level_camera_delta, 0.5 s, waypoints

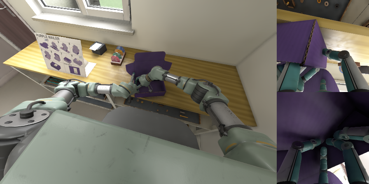R -8 637 443, -54 83 16, -84 -52 -11, 18, tips 0 -15 145, 14 9 147, -15 12 147. L -37 620 406, 18 79 58, -87 40 -28, 78, tips 0 5 143, 22 -12 150, -96 -55 128. Base. Head 15 59. Camera 660, 0 86 51, 100 0 0

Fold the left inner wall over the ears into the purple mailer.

R488503496499500502523t500486505i504515503m496505502 L508499501500500498487t500498501i486507495m499499498 B500500500 E499500
